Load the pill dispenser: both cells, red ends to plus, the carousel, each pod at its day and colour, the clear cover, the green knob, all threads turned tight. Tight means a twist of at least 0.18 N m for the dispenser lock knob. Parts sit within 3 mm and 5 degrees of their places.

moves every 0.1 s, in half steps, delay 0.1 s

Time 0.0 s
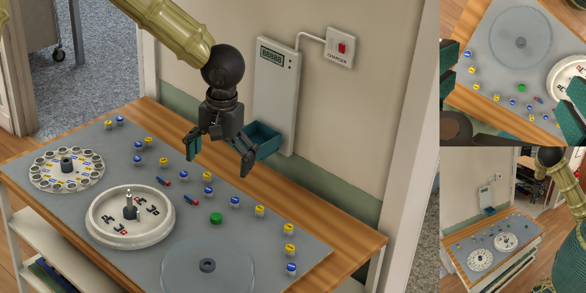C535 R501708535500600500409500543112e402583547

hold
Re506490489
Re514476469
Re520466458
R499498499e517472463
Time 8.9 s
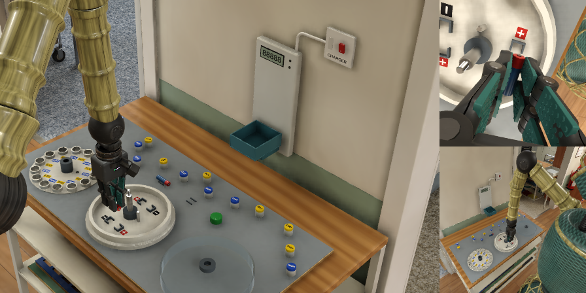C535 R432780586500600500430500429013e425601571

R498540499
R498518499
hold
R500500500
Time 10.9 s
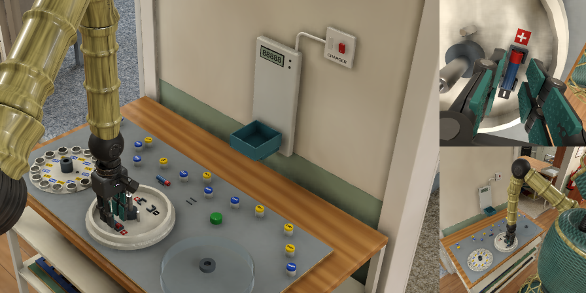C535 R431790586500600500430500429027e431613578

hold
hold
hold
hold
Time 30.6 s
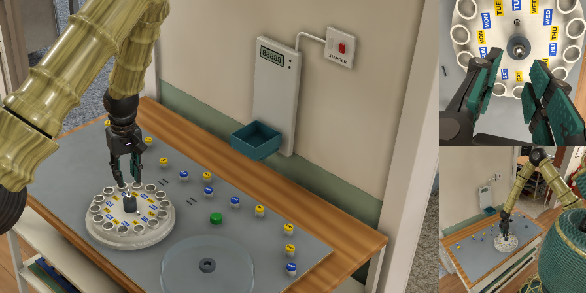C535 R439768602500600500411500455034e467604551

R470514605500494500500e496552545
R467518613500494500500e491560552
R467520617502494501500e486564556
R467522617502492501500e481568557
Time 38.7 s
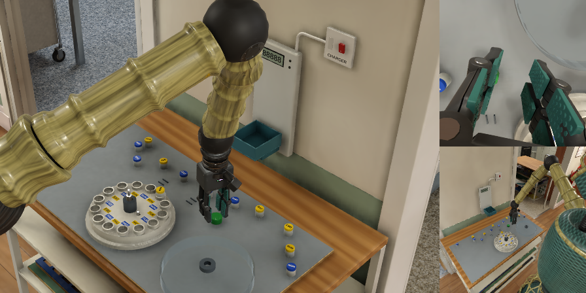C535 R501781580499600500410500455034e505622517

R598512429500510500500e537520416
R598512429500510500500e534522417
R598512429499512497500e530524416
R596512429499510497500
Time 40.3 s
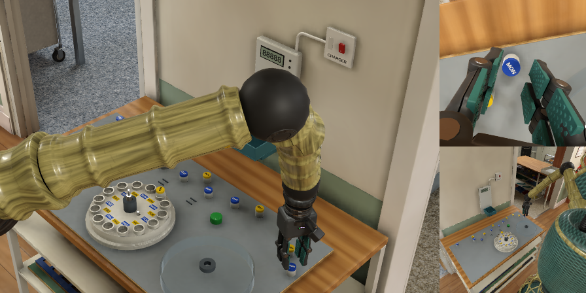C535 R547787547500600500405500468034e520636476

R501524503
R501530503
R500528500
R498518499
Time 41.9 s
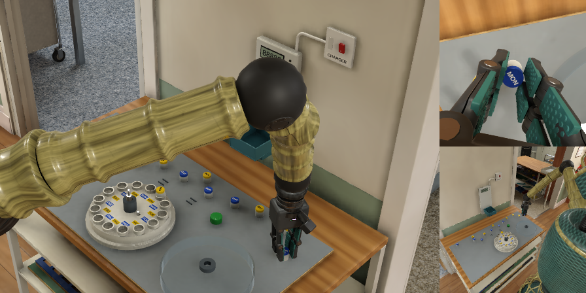C535 R540783552500600501405500469021e519632479

R404488561499506502500e475466577
R397488563499506502500e470466588
R396488565500508500500e464466589
R396490565500508500500
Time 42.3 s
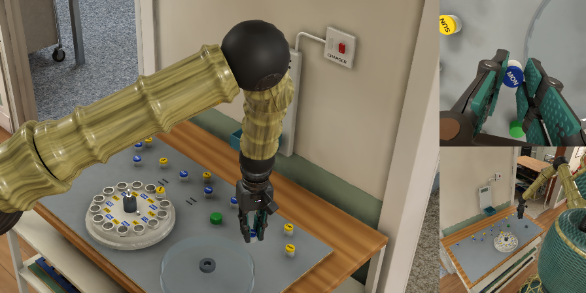C535 R519781565500600500403500474021e513624495

R397490563502508501500
R397490563502508501500e453474589
R397490563499506502500e451480587
R398490566499506502500e445484589
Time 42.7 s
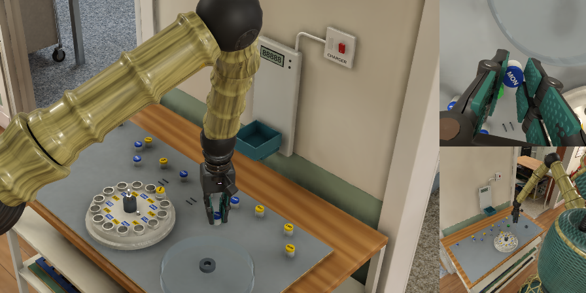C535 R497779578501600500402501480021e503617516

R398490566500508500500e440482585
R403490562502508501500
R413492555502506501500
R428496543
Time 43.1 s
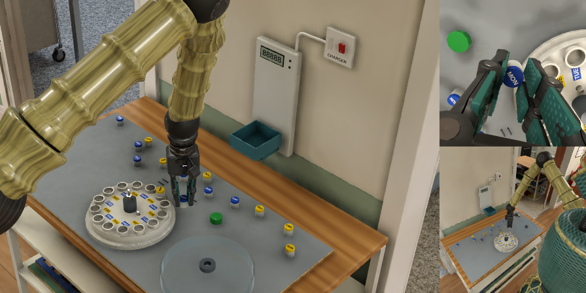C535 R475777592500600500401500485021e489613535

R442502536
R466514523
R483522510500502500500
R495516504
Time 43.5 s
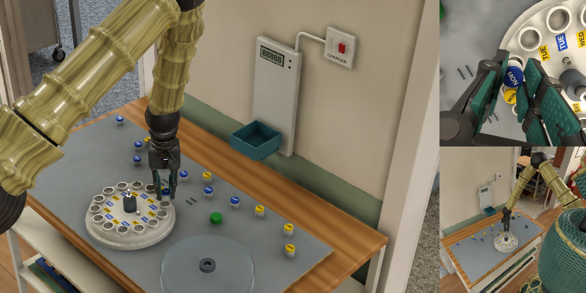C535 R465779599500600500401500486021e480613546

hold
hold
hold
R500508500e508510498
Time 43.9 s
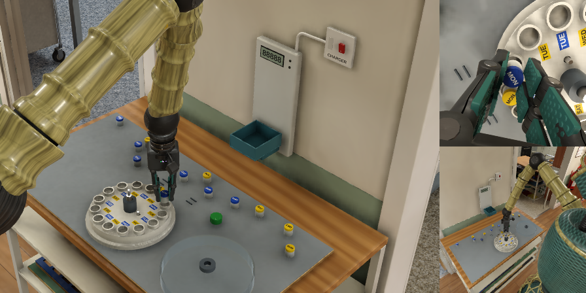C535 R465780599500600500401500487021e479614549

R500516500e507516504
R500520500e499514512
R497520501e496512514
R497514501e497510512
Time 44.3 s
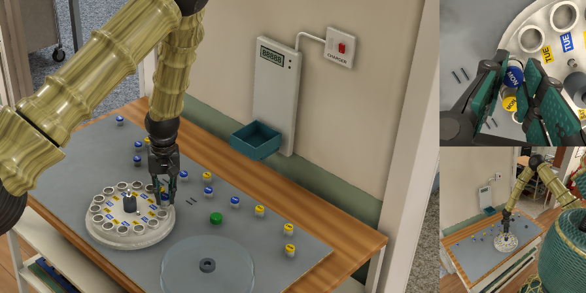C535 R465783599500600500401500487021e480616550

R500508500500500500513e498504506
Re499500502
hold
hold
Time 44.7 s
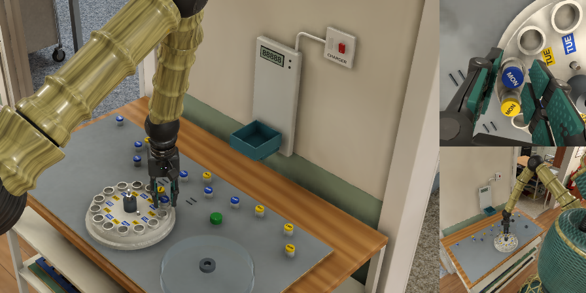C535 R465785599500600500401500487034e480618551

R498496499
R498486499
R499474502
R498466513
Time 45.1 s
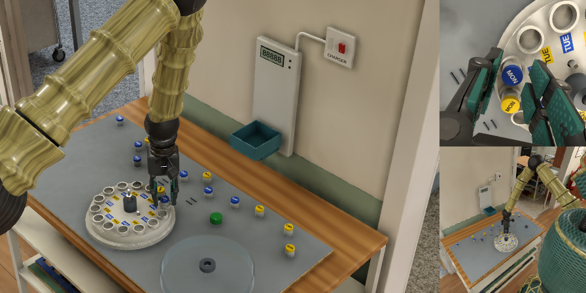C535 R464783599500600500401500487034e479617551

R498468532
R494480559500504500500
R494496578500510500500
R492504591500512500500
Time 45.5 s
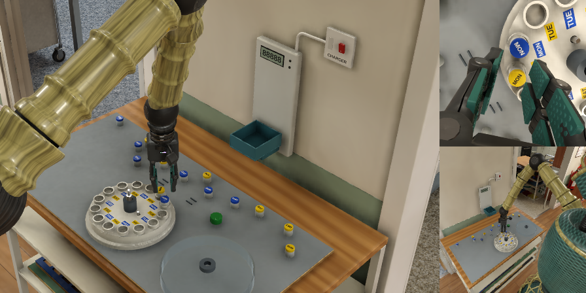C535 R464778608500600500401500489034e480615549

R492508598500512500500e496546538
R491512603500512500500
R492518598500514500500
R490522597502514501500
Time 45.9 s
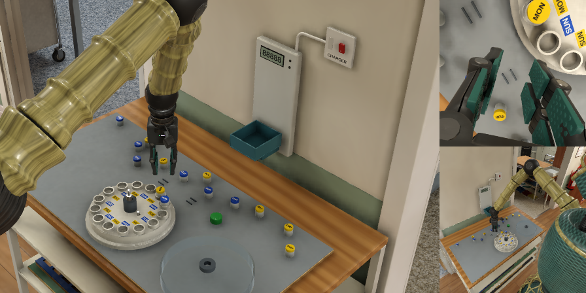C535 R462780629500600499400500499034e478625557

R490524594503512499500
R492524584501510498500
R495520569501508498500e484546530
R497514551e492536519
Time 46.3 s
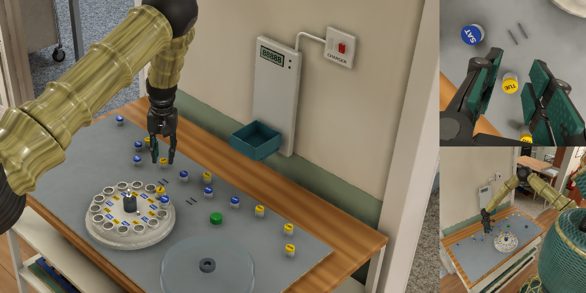C535 R460785648500600499400500507034e473637568

R499510533
R499504516
R497502505
hold
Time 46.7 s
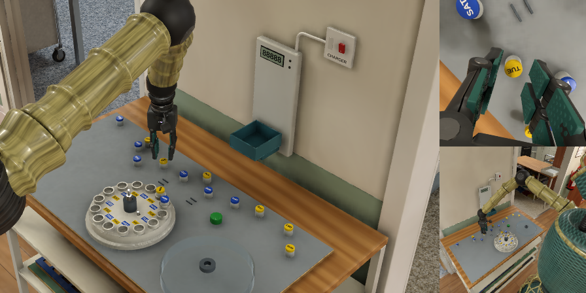C535 R459787654500600500400500508034e472643571

hold
R499514502
R498528503
R498534503
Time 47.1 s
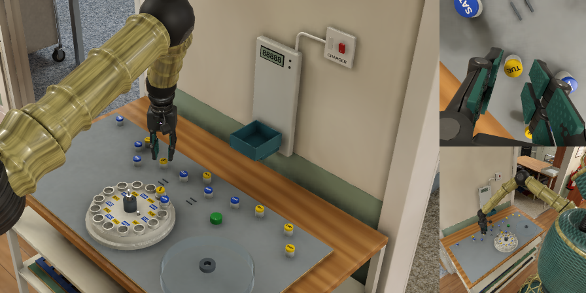C535 R459789655500600500400500508034e472644572

R500528500
R501520498
R500510500
R500504500
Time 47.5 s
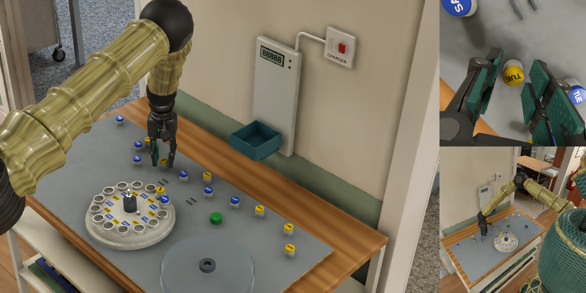C535 R459794655500600500400500508034e471648574

hold
R500500500500500500482
hold
hold
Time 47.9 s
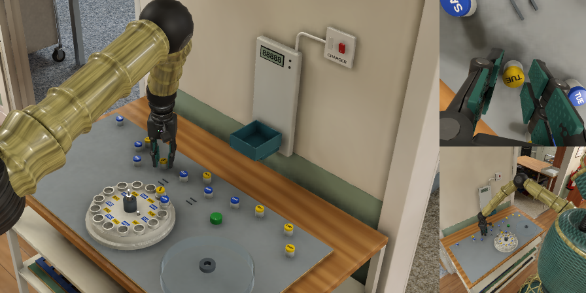C535 R459795655500600500400500508024e471649574

hold
R500498500
R500486500
R499470497
R500456483500502500500
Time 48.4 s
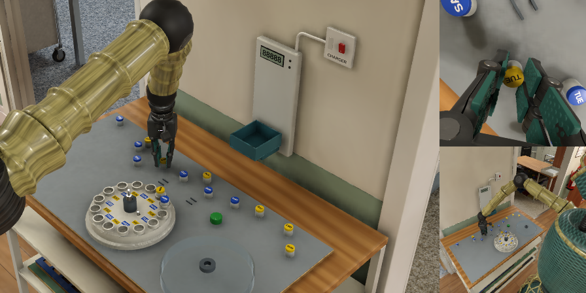C535 R459794655500600500400500508021e471648574

R500450464
R502452439500504500500e517434461
R504458418499508502500
R506462408499510502500
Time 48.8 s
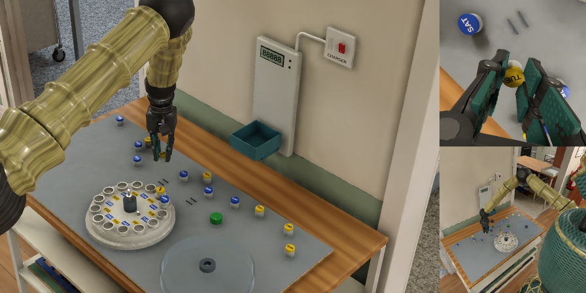C535 R460784648501600501401501510021e472636568

R506464405497512501500
R504470401497512501500
R506478398497512501500e503440456
R507488396498512499500e502448461
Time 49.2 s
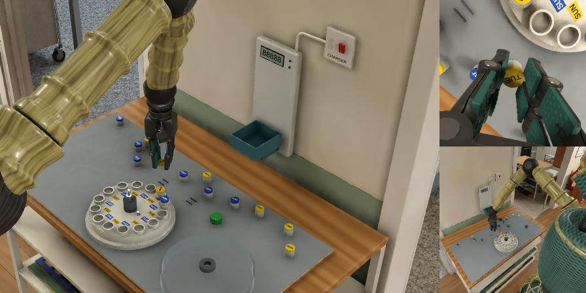C535 R461776627500600501402500518021e474620558

R506496398500512500500e498454467
R505500400499510502500
R504504401497510501500
R505510414498508499500
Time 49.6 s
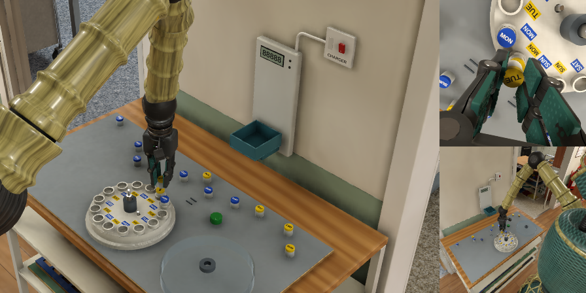C535 R463775605500600501404500527021e473610551

R504516430498506499500
R502520453
R501522477
R501516491
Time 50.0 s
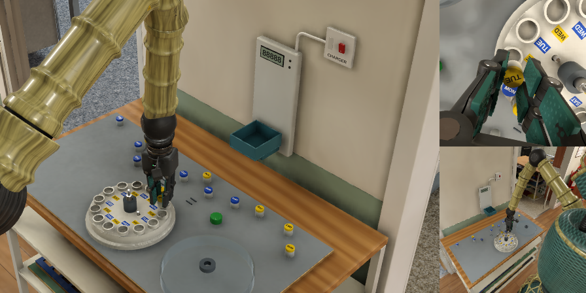C535 R463778590500600501405500531021e469606551

hold
hold
hold
hold
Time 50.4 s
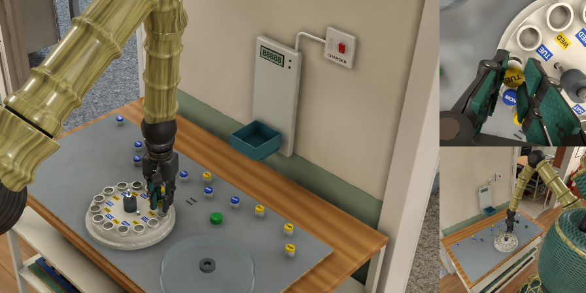C535 R464780589500600500405500531021e469608553

hold
R500508500
R500518500
R499524502
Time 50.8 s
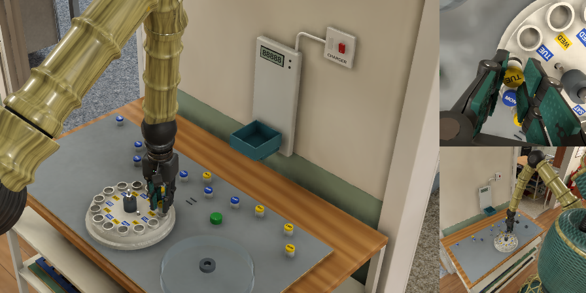C535 R464781589500600500405500531021e469608553

R499522502
R500514500
R501506498500500500513
R500502500
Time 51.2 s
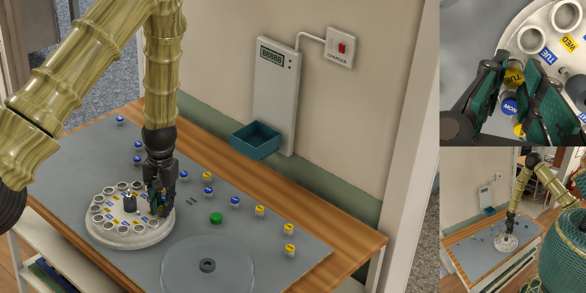C535 R464785589500600500405500531021e468611557

hold
hold
R500498500
R500486500
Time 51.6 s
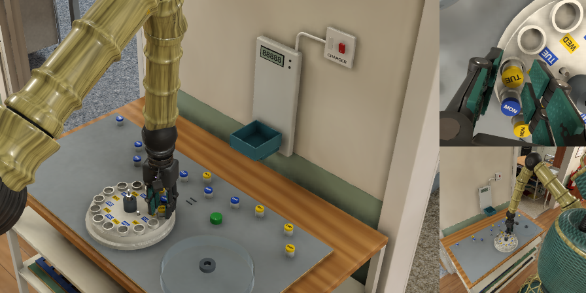C535 R464785589500600500405500531034e468612557

R499472502
R494466513e511478473
R488468528500502500500
R481480553500504500500
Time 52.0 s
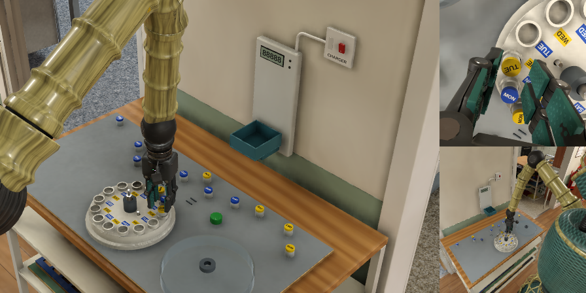C535 R463780591500600500405500531034e469608553

R474492574500506500500
R467500591500508500500
R462502602500510500500
R461506609500512500500e483540544
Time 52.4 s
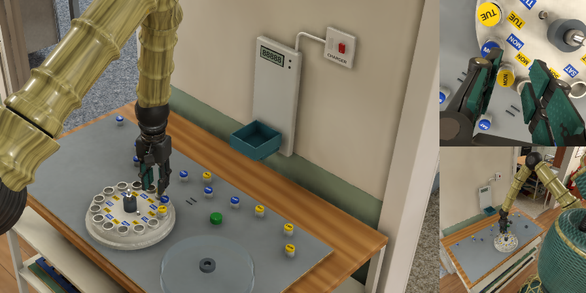C535 R457778608500600500407500536034e467610556

R461508611502512501500
R461516611502512501500
R461522609501512498500
R462524602501510498500
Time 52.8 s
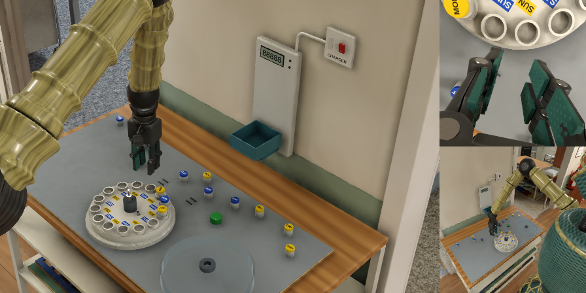C535 R449781631500600499410500544034e463620567

R463522598503510499500e474558545
R471520582502508501500e481552535
R478516565502504501500e480542530
R485512548503502499500e483530522
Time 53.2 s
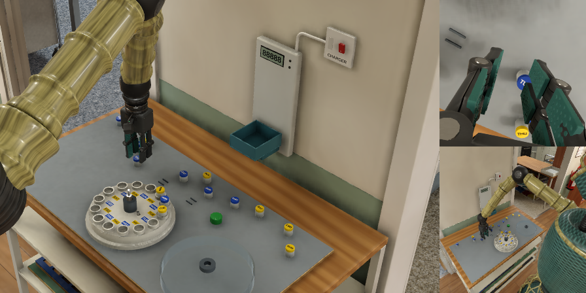C535 R441785651500600499414500550034e456632577

R489508531
R494504516
hold
hold
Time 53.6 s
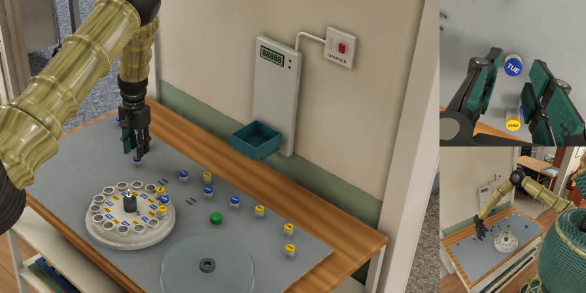C535 R439787657500600500414500551034e454637580

hold
R499514502
R499528502
R499534502
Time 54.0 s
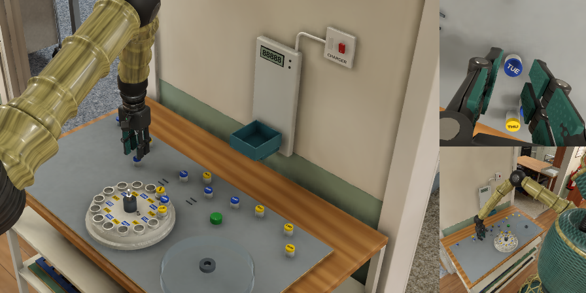C535 R439789657500600500414500551034e454638581

R502530501
R501520498
R499512497500500500482
hold
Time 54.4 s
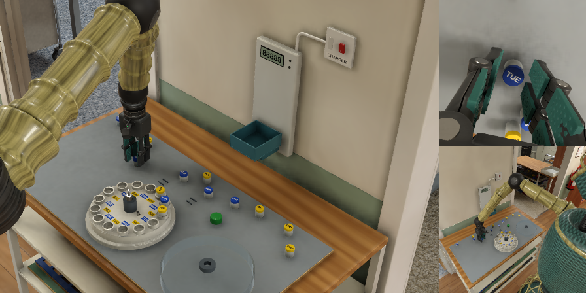C535 R439794657500600500414500551034e453643583

hold
R500500500
R500498500
R500486500
R499470497
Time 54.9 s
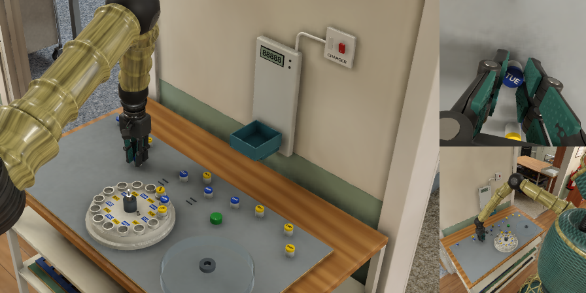C535 R439794657500600500414500551021e453643583

R504458483
R509450465500502500500e513448473
R514452440500504500500e519438465
R520454417500506500500
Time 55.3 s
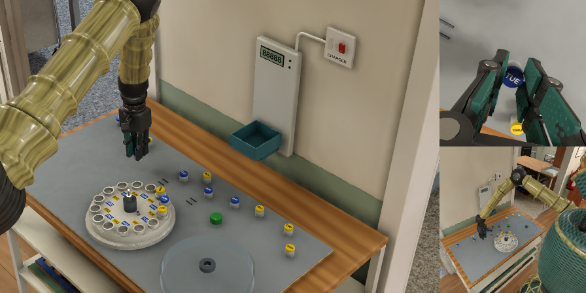C535 R441785652500600501414500552021e454635579

R523454402497508501500
R524454396497510501500
R525454394497510501500
R525452391497510501500e514426440
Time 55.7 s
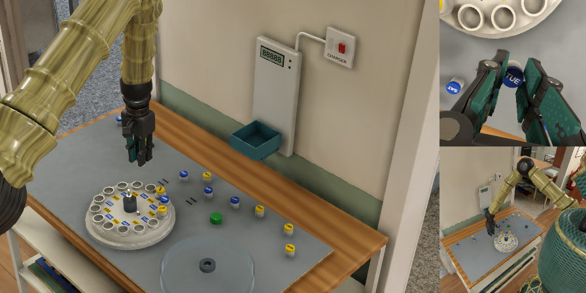C535 R446776631500600501418500557021e457618569

R526456392497510501500e514430437
R525462391500510500500e511436440
R527476388500512500500e507446447
R527492388497510501500
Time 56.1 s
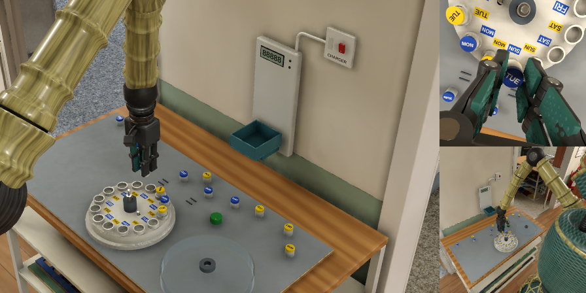C535 R451767607500600501422499563021e459602556

R524518396497510501500
R523538409498508499500
R516550429498506499500
R513550448498504499500
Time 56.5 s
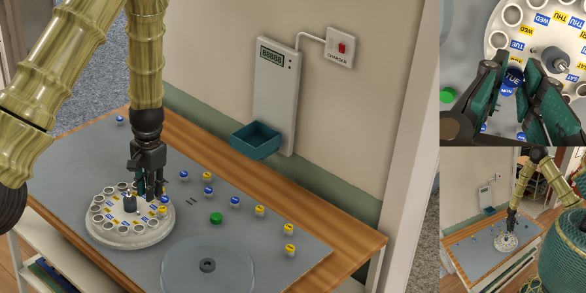C535 R457772586500600501427499568021e458598552

R510542468
R504530483
R499516494
hold
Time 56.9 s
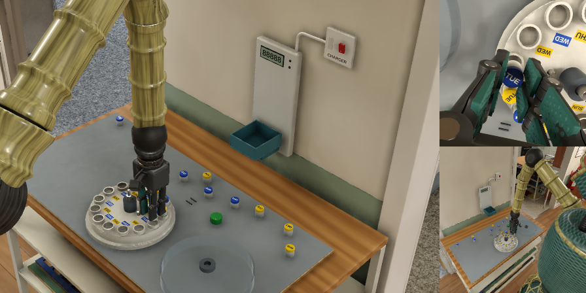C535 R458780580500600500428500569021e457603558

hold
hold
R500508500
R500518500
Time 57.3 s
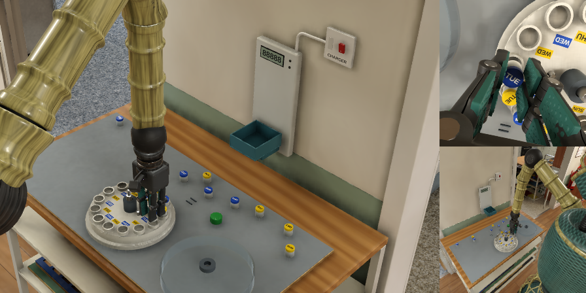C535 R458780580500600500428500569021e456604559

R500522500
R500520500
R500514500
R500508500500500500513
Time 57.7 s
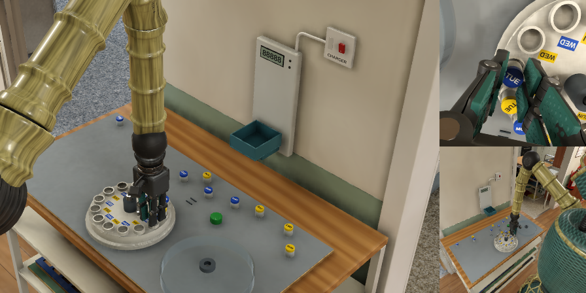C535 R458785580500600500428500569021e456607562

hold
hold
hold
R499496502
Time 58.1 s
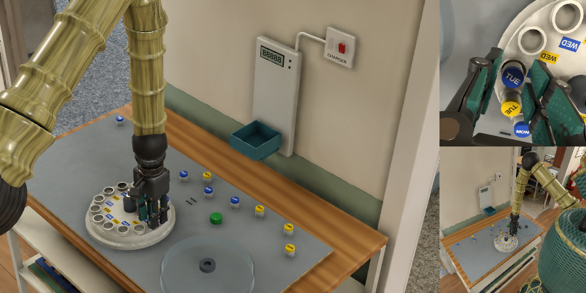C535 R458785580500600500428500569034e456608563

R499486502
R501472503
R507466512500498500500
R517468526500492500500
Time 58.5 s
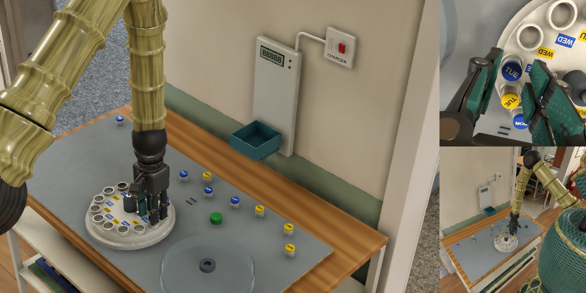C535 R459781581500600500427500569034e456606561

R530482549500476500500e558504460
R541494568500460500500e578524459
R547502580500446500500e589542461
R550502587500436500500e592554460
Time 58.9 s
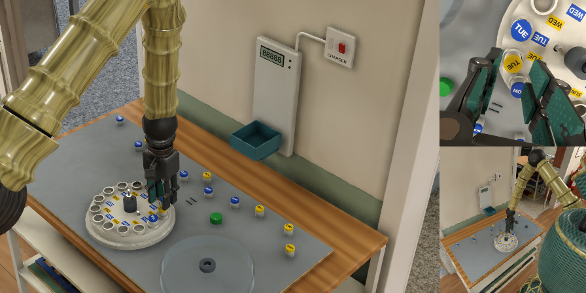C535 R466778592500600500414500551034e467606553

R552502588502434501500e587564464
R552506588502432501500e577570472
R551512585500432500500e563576485
R550518587501432498500e552580494
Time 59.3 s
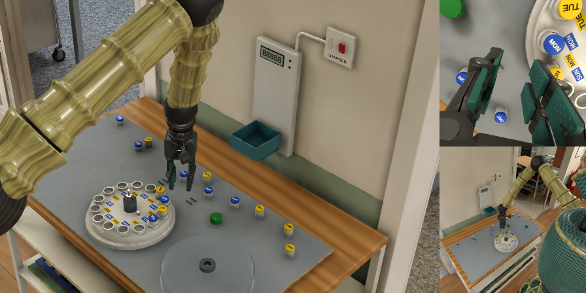C535 R477779611500600499400500503034e486619545

R548524586503434499500
R548526583503438499500
R542524574503450499500
R532520563503466499500
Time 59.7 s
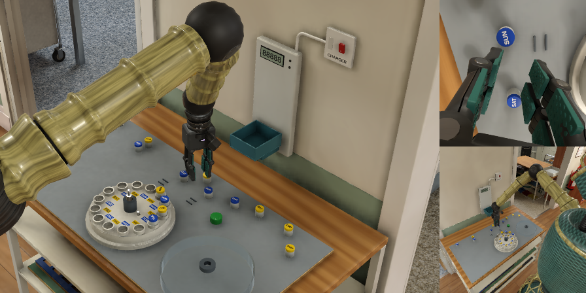C535 R488784629500600499410500457034e496638545

R522516546503482499500e504544515
R515512532501492498500e502532511
R506506516e497512508
hold
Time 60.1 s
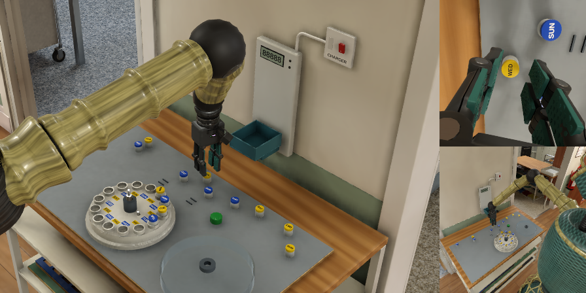C535 R493787638500600499416500446034e498648548

R497498501
hold
hold
hold
